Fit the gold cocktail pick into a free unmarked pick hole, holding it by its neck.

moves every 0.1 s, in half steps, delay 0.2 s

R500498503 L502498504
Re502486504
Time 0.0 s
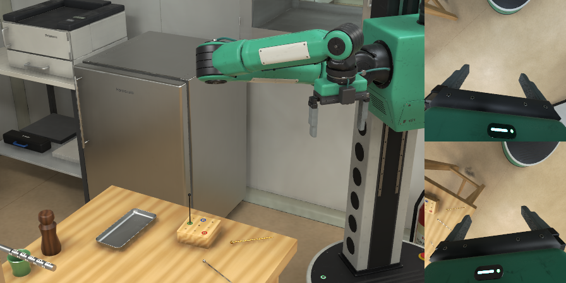C526 R566654575500600499597500525110e497628630 L673644549499600501597500526110e745622598

R502498504e503470512
Re503460518
Re505452522
Re509440527 L502498501
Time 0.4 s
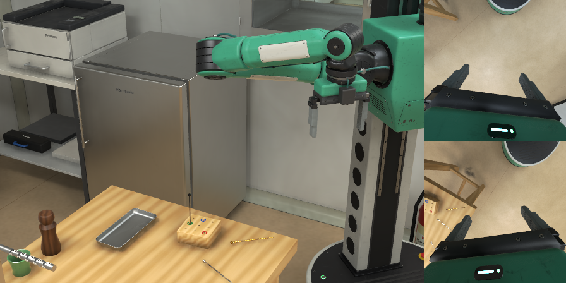C526 R566654575500600499597500525110e497625632 L673644549500600501597500526110e745622598

Re512434530
R500498503500500500460e516434528
R497500500500504500460e514452521
R487500497501508498460e504484511
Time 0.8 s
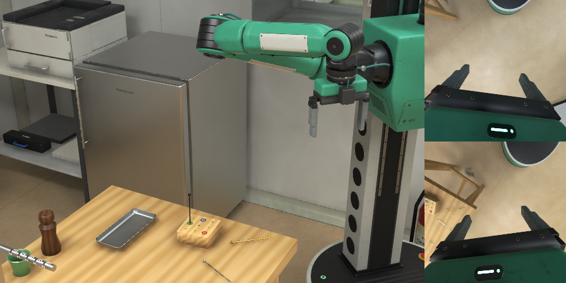C526 R566654575500600499597500525106e498613638 L673644549500600501597500526110e745622598

R470504489502516497460
R452508483505528497466
R437514476508536496500
R428516471509542495500e497504513 L502498504
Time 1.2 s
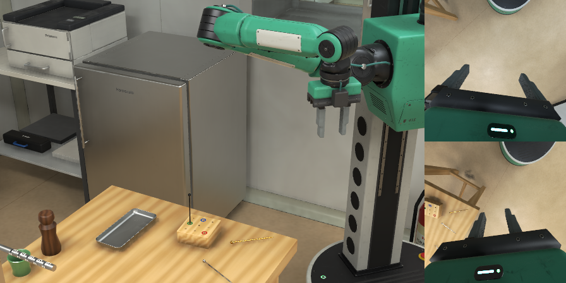C526 R561655573502600501599498516032e499608642 L673644549499600501597500526110e745621598

R424520470509546495500e506480515
R421520471509546495500e505480509
R423522472509546495500
R424526470509546495500
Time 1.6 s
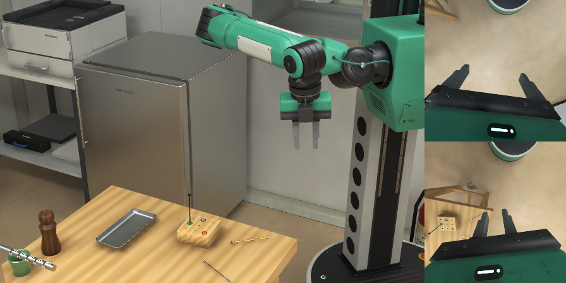C526 R545659566508599507598493483030e499608645 L672644549499600501597500526110e745622598

R425532469511546496500
R427534467511546496500
R430536470508546496500
R431542471508546496500
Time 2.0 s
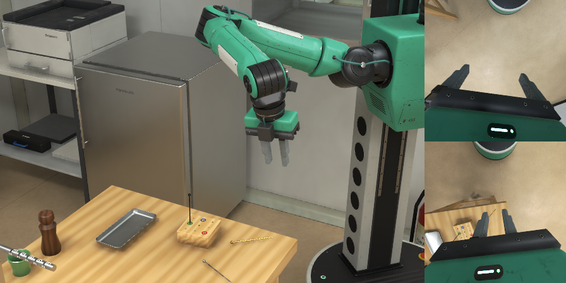C526 R527666559516598511586492449030e499609644 L672644549500600501597500526110e745622598

R436548472509546495500
R440556473509546495500
R450564476509546495500
R459572480509546495500
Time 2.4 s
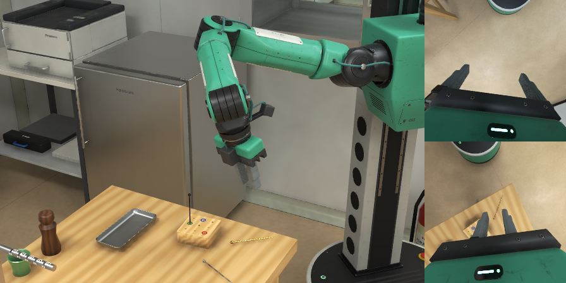C526 R512676552525596511562493422030e498614639 L673644549499600501597500526110e745622598

R473572486508542496500
R488568493508538496500
R498552499507528498500
R502534501504518498500
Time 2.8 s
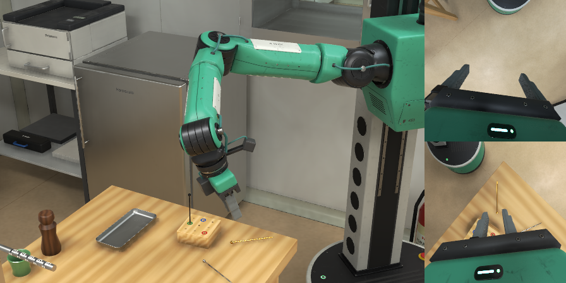C526 R504693547533594509533498406030e497623634 L672644549500600501597500526110e745622598

R503516502501510498500
hold
hold
R502496504499500502500
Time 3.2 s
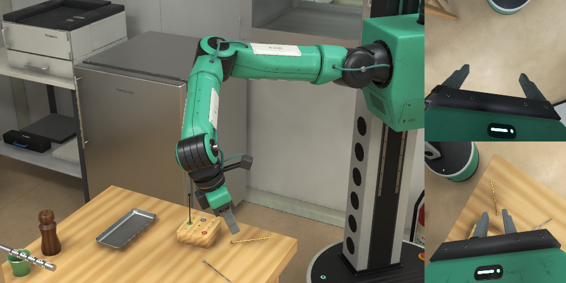C526 R504700547536593508520500402030e496627633 L673644549499600501597500526110e745622598

hold
R503500502500500500490
R504514501
R506528502
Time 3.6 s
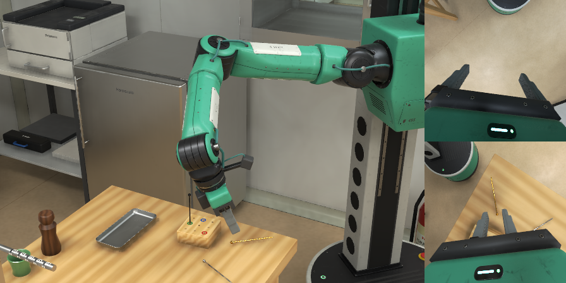C526 R504700547535593507520500402028e496626633 L673644549499600501597500526110e745622598

R512540504
R515542507499502502500
R511528506
R506512505
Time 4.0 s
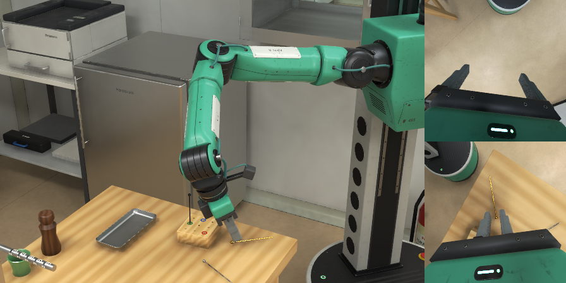C526 R506707547535593507520500402020e496629632 L672644549500600501597500526110e745622598

hold
hold
R503500502501498498480
hold
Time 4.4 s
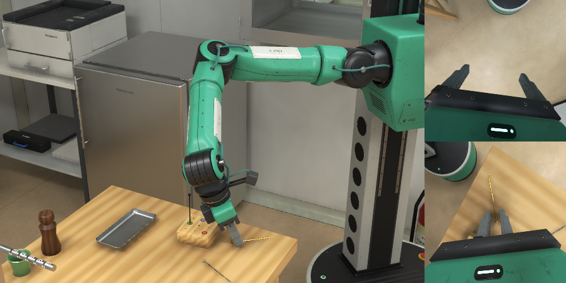C526 R506710547534594506519500402020e496629632 L673644549499600501597500526110e745622598

R503498505500500500500
hold
R502498504
hold
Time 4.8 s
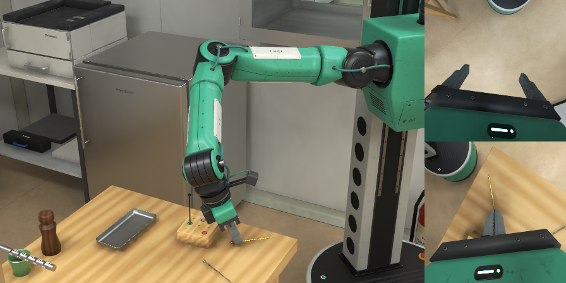C526 R507710547535594507520500402001e496629632 L673644549499600501597500526110e745622598

hold
R502490501
R502480501499500502500
R502464504497500510500
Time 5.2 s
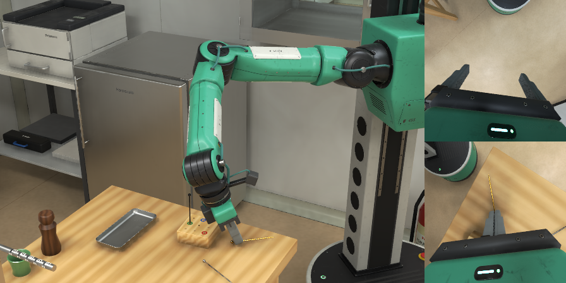C526 R507710547535593507520500402001e496629632 L672644549500600501597500526110e745622598

R503454505495500522500
R503454505493498528500e509448507
R502460504493498528500e512450504
R502472501495500522500
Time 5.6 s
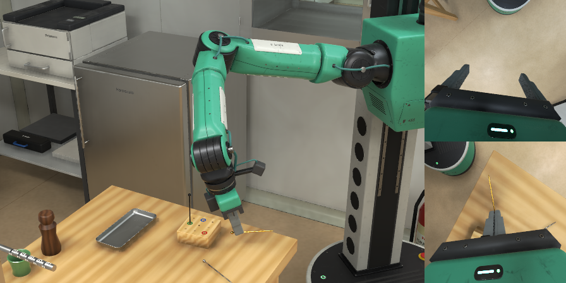C526 R507702547524597504520499402001e497623634 L672644549500600501597500526110e745622598

R502484501497500513500
R500492503
R500494503499500502500
hold
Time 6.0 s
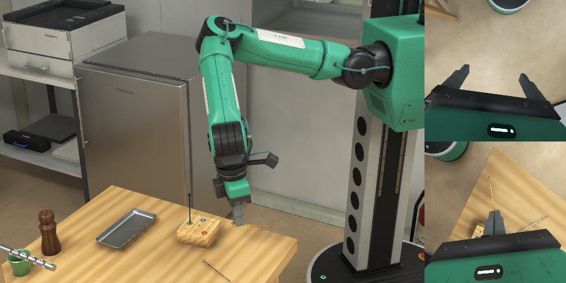C526 R507697547510599502521499402001e499614635 L673644549499600501597500526110e745622598

hold
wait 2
R501496506
hold
R502496504
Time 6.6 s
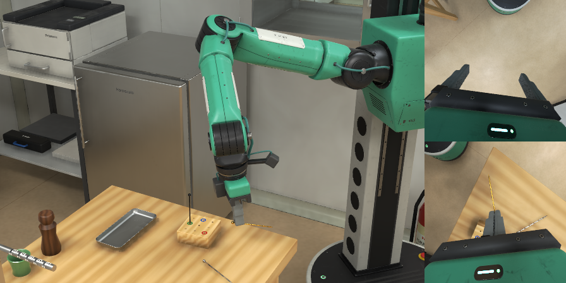C526 R507697547510599501521499402001e499613636 L673644549500600501597500526110e745622598

hold
hold
R499492504499500504500
R496484505497500510500
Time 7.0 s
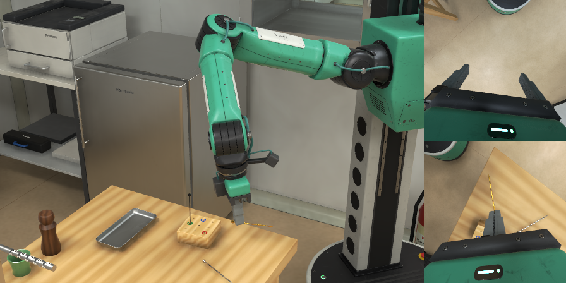C526 R507697548510599501521499402001e499613636 L673644549500600501597500526110e745622598

R492472504495498522500
R485464503492498532500
R476456504492498539500
R469452506491498544500
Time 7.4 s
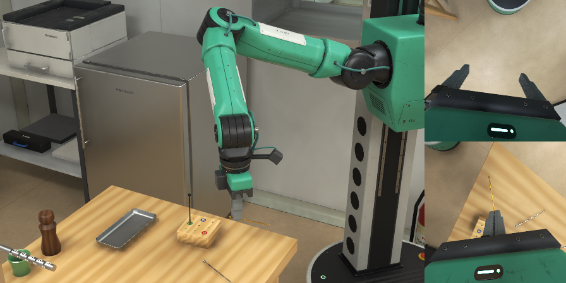C526 R505693548498600499521499402001e500609637 L672644549500600501597500526110e745622598

R467454507489498545500
R465458508488500547500
R464462510488500547500
R467466509489498545500
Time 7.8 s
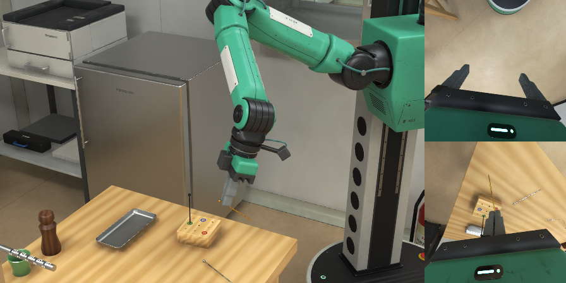C526 R498683548465593491523499403001e507595638 L673644549500600501597500526110e745622598

R470472509489498545500
R474480510488498547500
R481490511490498548500
R487496510491498547500
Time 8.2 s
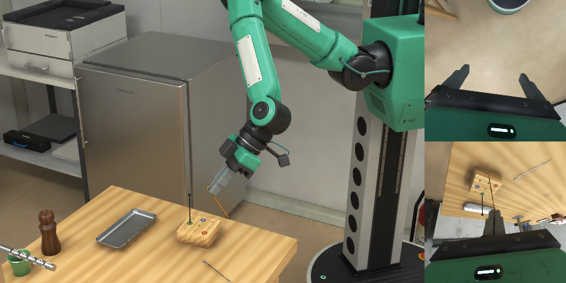C526 R491677550435574483524499403001e515584636 L673644549500600501597500526110e745622598

R495502509490498541500
R501506508491498534500
R505506507493500525500
R506504505495500516500
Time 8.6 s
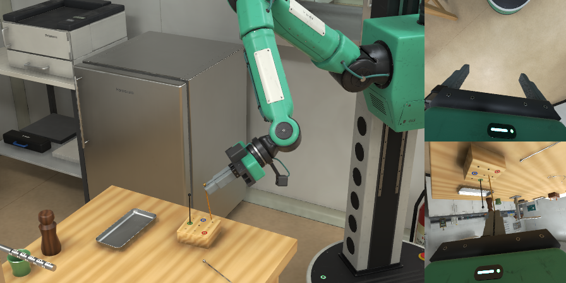C526 R489677551415548477526500403001e519582627 L673644549500600501597500526110e745622598

hold
R503498502500500503500
hold
hold
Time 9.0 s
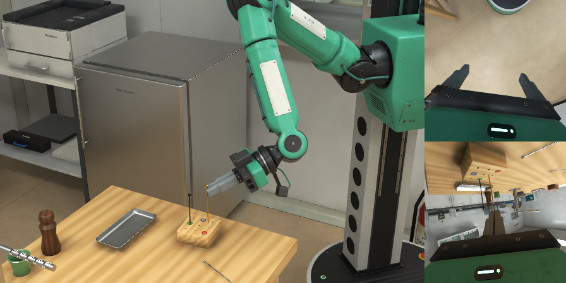C526 R489678552411539476526499403001e519585622 L672644549500600501597500526110e745622598

R502500501
R502502501
R502502501499500502500
R502504501
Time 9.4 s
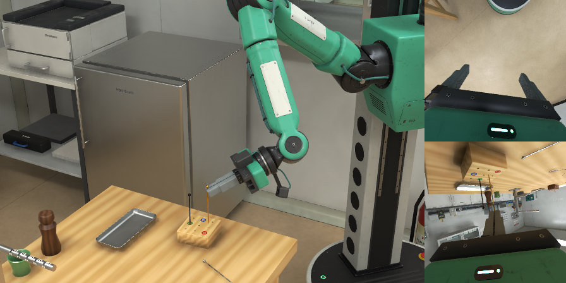C526 R490679551411538476526500403001e519585621 L673644549499600501597500526110e745622598

R502506501
R502506501502500501500
R502508504
R502510504
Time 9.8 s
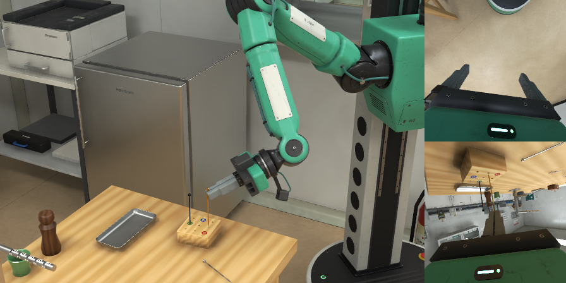C526 R490680551410538476526500403001e519587620 L672644549500600501597500526110e745622598

R500512503
R500514503
R500514503
R502514501
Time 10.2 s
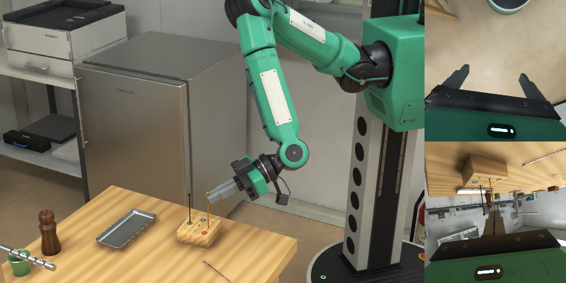C526 R490683551410537476526501403001e518589618 L673644549499600501597500526110e745622598

R503510502
R502508504
hold
hold
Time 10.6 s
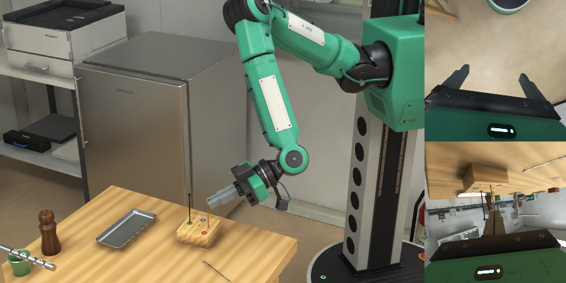C526 R490687551410537476526501403001e517592617 L672644549500600501597500526110e745622598

hold
R500498503500500500540
R500498503500500500540
R500498503500500500540
R502498501500500500526
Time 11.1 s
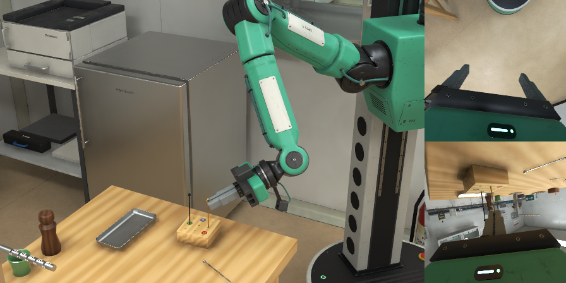C526 R490687551410537476526501403014e517592616 L673644549499600501597500526110e745622598

hold
hold
R505494504
R511492506
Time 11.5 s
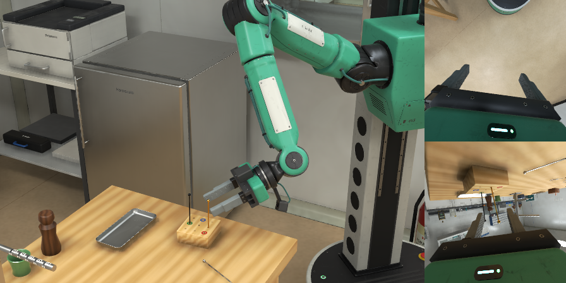C526 R490687551410537476526501403050e517592616 L672644549500600501597500526110e745622598

R524484509
R537474511
R546464513
R549454516
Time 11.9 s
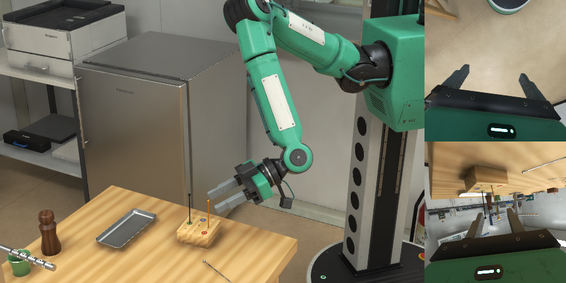C526 R493685552410537476526501403050e517591616 L672644549500600501597500526110e745622598

R547444515
R546440513
R537448511
R522464507
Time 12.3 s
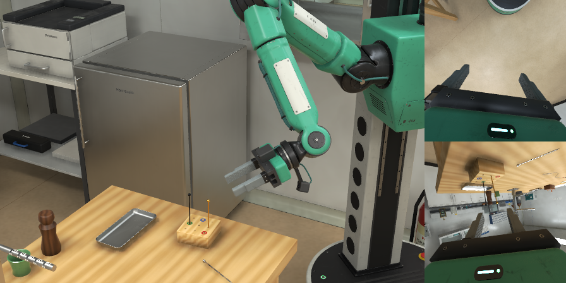C526 R504675555410537476526500403050e521584619 L673644549500600501597500526110e745622598

R509480505
R503490502
hold
hold
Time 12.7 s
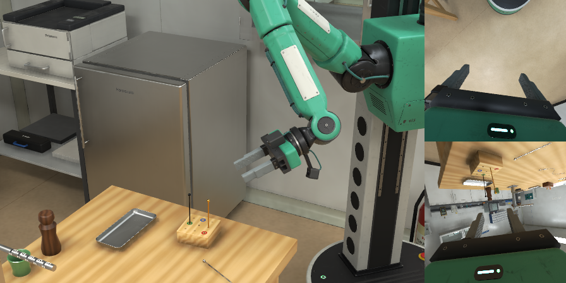C526 R508669556410538476526500403050e524579623 L672644549500600501597500526110e745622598

hold
hold
hold
hold
